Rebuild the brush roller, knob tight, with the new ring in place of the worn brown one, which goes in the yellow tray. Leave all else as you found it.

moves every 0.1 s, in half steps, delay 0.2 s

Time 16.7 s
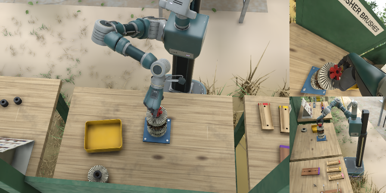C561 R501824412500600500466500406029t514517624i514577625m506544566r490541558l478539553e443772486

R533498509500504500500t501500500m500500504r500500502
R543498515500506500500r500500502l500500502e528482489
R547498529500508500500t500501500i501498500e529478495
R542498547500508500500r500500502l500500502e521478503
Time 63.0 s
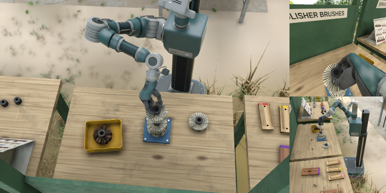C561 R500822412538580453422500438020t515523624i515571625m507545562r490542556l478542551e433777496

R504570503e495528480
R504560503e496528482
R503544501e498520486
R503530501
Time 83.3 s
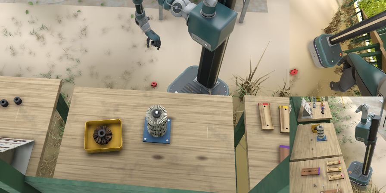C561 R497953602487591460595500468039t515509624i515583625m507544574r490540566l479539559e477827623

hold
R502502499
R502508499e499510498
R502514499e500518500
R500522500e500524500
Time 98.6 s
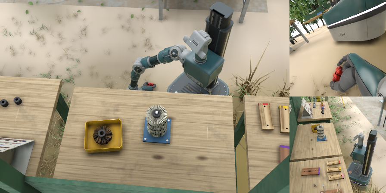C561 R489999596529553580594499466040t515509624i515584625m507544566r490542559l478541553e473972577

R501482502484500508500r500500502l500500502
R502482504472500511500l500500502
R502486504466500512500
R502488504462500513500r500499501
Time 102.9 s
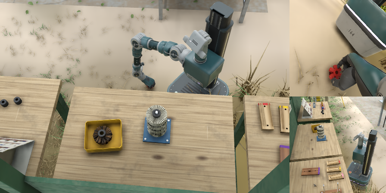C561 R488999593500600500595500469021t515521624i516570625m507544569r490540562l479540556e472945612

R500480500m500500497l500500498
R500462500i503479494m500500497r500501497l500501498
R502446499
R502440499m500501498l500501498
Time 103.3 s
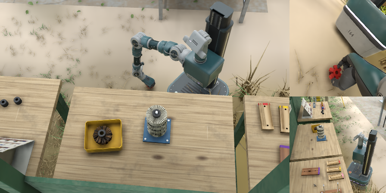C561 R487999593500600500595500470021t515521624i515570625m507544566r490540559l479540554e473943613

R500446500
R500460500t502522495r499501499
R501478497
hold
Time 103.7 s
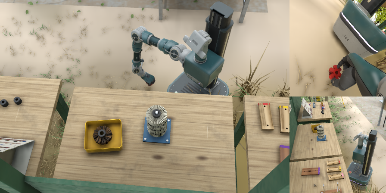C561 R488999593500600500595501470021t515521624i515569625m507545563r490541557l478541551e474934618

hold
hold
R500498500
R500492500e499496498
R500486500e498488496
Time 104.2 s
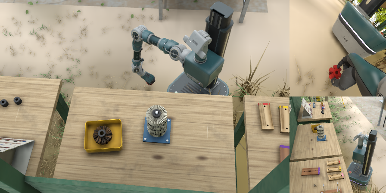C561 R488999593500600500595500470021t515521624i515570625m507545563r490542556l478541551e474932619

R500478500e499484498
R500474500e499476498
R502466499e499468498
R500458500e498462496
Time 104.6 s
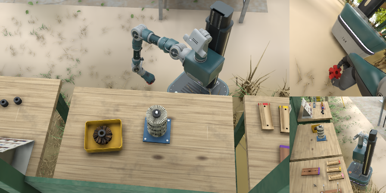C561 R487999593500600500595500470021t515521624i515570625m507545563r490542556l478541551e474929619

R500454500e498456496
R500448500e499452498
R502442499e501446502
R502436499e503442505
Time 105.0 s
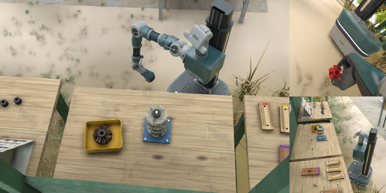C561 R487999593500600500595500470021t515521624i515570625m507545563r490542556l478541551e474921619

R500444500e501448502
R500450500e500454500
R502454499e499458498
R502452499e499456498
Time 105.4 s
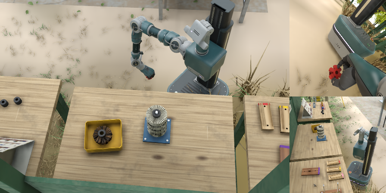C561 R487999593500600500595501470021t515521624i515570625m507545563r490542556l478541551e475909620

R500450500e500454500
R500452500e500456500
R500456500e499460498
R502456499e499458498
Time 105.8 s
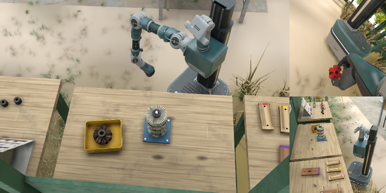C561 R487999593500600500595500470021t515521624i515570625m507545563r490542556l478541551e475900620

R502456499e498458496
R502452499e499456498
R500450500e499454498
R500448500e500452500
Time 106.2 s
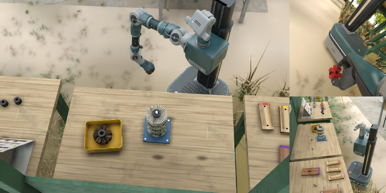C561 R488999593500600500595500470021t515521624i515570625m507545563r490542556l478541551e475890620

R500452500e499456498
R502452499e499456498
R502452499e499454498
R502450499e500452500
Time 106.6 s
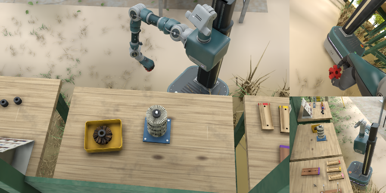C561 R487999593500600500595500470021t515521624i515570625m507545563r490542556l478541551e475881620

R500452500e499456498
R500452500e499456498
R500452500e499456498
R502452499e499454498
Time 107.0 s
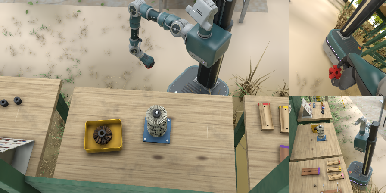C561 R487995593500600500595500470021t515521624i515570625m507545563r490542556l478541551e475871620

R502450499e500452500
R502450499e500454500
R500452500e499456498
R502452499e499456498
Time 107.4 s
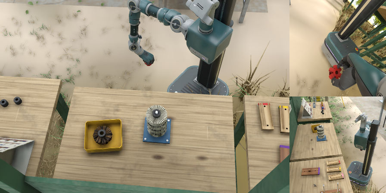C561 R488986593500600500595500470021t515521624i515570625m507545563r490542556l478541551e475861620

R502452499e499456498
R502450499e500454500
R500452500e499456498
R500452500e499454498
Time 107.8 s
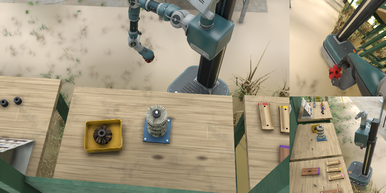C561 R488975593500600500595500470021t515521624i515570625m507545563r490542556l478541551e475851620

R502452499e499456498
R502454499e499456498
R502456499e498460496
R500462500e497464493
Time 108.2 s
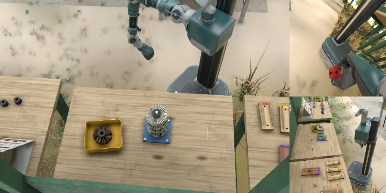C561 R487966593500600500595500470021t515521624i515570625m507545563r490542556l478541551e475842620

R499468498e497470495
R500476500e499478498
R502482499e500488500
Re500494500
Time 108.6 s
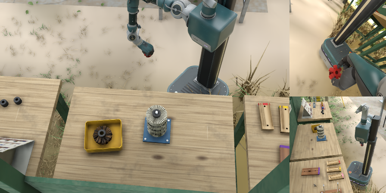C561 R487959593500600500595500470021t515521624i515570625m507545563r490542556l478541551e474834619

hold
hold
hold
B502497504
B507491515
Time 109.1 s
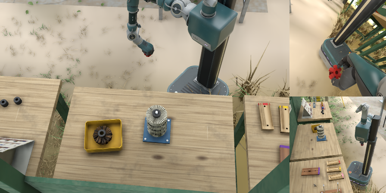C561 R487957593500600500595500470021t515521624i515570625m507545563r490542556l478541551e474832619

B514481532
B521471549
B527463562
B530459570
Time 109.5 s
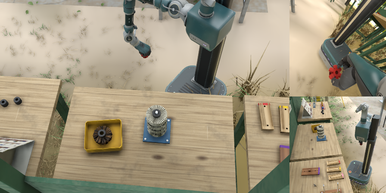C561 R479957588499600500597501475021t515521624i515570625m507545563r490542556l478541551e467832615

B532458573
B532459572
B530461567
B525467557
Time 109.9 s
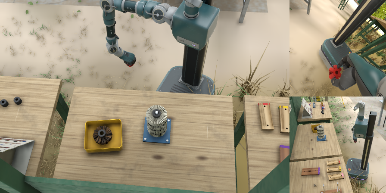C561 R456957572500600500600500492021t515521624i515570625m507545563r490542556l478541551e437832595

B519475544
B512484528
hold
hold
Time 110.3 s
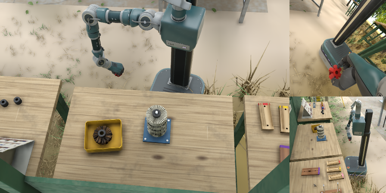C561 R434957551500600500599500510021t515521624i515570625m507545563r490542556l478541551e413832571

hold
hold
hold
hold
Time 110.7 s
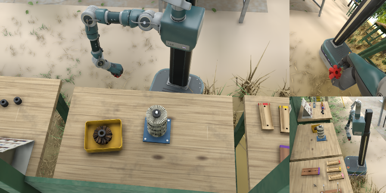C561 R434957550500600500599500511021t515521624i515570625m507545563r490542556l478541551e411831569

hold
hold
R497486508491502504500
R491472518482504508500
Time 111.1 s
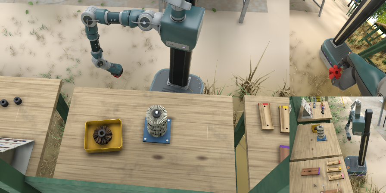C561 R434957550500600500599500511021t515521624i515570625m507545563r490542556l478541551e411832568

R485460525473506513500
R484454523467506515500
R482448524466506516500
R481446520467506515500
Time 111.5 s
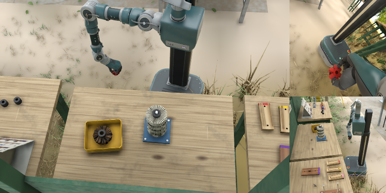C561 R431952553493599486599508507021t515521624i515570625m507545563r490542556l478541551e412825573

R478446515465508514500
R477446508465508514500
R479442503465506514500t503522494m500500499r500501499
R479440497464506512500
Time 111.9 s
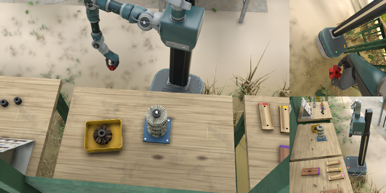C561 R427942555483593467598518499021t515521624i515570625m507545563r490542556l478541551e416812582

R476440491464506512500
R474438488463506511500
R475434481463506511500e552488560
R473432475463508511500e552492555
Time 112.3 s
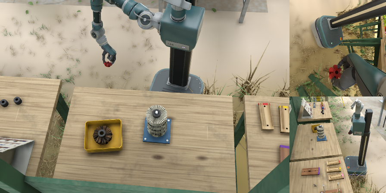C561 R420928554471577443596526487021t516522624i515570625m507545562r490543556l478542551e425804595

R473430466465508510500e549496548
R472426460464506508500
R471422452462506509500
R472420445461506507500
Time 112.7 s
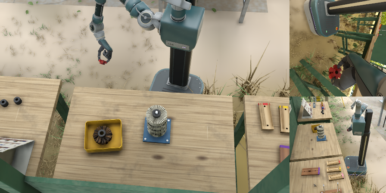C561 R414913548463558428593528475021t516522624i515570625m507545562r490543556l478542551e435801606

R472416436463506506500
R474416430467504504500
R478416424469504504500
R480418423470504503500
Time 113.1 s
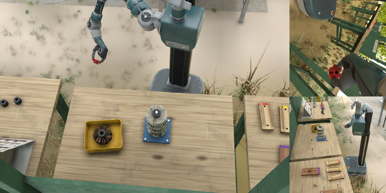C561 R408895536458536417590524464021t516522624i515570625m507545562r490543556l478542551e443802612

R484420419470502501500t501521495i503478494
R486422418473502499500
R491422414475502498500
R494422412478502499500
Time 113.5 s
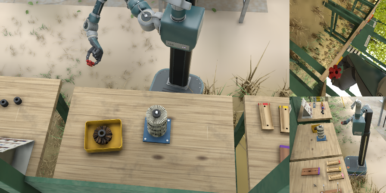C561 R404878521456518412590517459021t516522624i515570625m507545562r490543556l478542551e444804614

R498424410479502497500
R500426410480502496500
R504428410484502494500
R510428409486500493500t501522494
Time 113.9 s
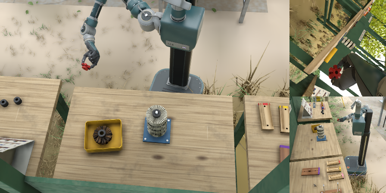C561 R403861503455505411589508455021t516521624i516569625m507545562r490543556l478542551e442808613

R516428406488500493500
R519430407489500492500
R523432408491500491500
R529432407493500490500
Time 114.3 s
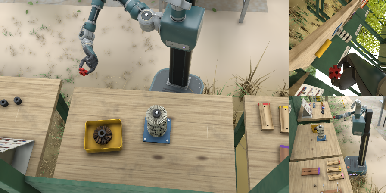C561 R405848487455500411589500455021t516521624i516570625m507545562r490543556l478542551e435812609

R536434406494500487500
R541436408498502486500
R546438410501502484500
R552440412503500483500
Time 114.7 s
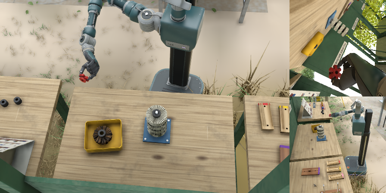C561 R411833466455500411589490455021t516521624i516570625m507545562r490543556l478542551e427816600

R559442413504500480500
R564446415508502479500
R573448420511502477500
R579452423513504476500
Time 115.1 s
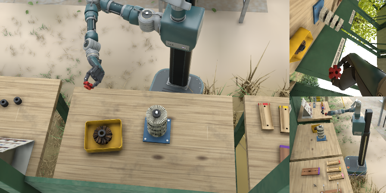C561 R422821448455509411587480454021t516521624i516570625m507545562r490543556l478542551e417819585

R583456428517504474500
R585458432520504473500e480470386
R587464440522506472500e487462387
R586470447525506473500e498454391
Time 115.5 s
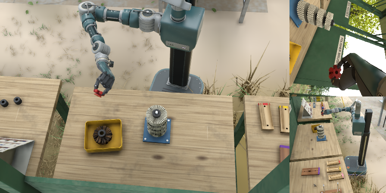C561 R438813432457527414581471450021t516521624i516570625m507545562r490543556l478542551e409819563

R583478455525506473500
R577480462526506475500t500522494i503478493
R575486467528508474500
R572488471528508476500
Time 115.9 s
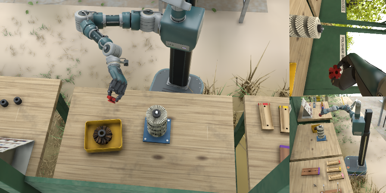C561 R455808422461550423573466441021t516521624i516570625m507545562r490543556l478542551e408810540

R568492475527506477500
R565494478527506477500
R560496481529508478500e529464440
R558498482529508478500e533464443
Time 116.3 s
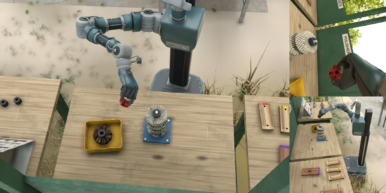C561 R469807416468571437564467431021t514522624i516570625m507545562r490543556l478542551e413802522

R555500485530508479500
R551504487530508479500
R548504489530508479500t503522495
R544506490530508479500
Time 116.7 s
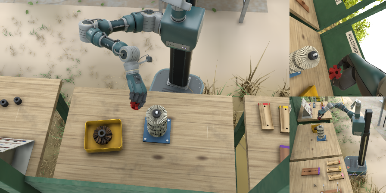C561 R479808414476585453556473422021t514522624i516570625m507545562r490543556l478542551e419795510

R542506491533508480500
R539508493533508480500
R534510493532508483500
R532512494530506484500e529494467
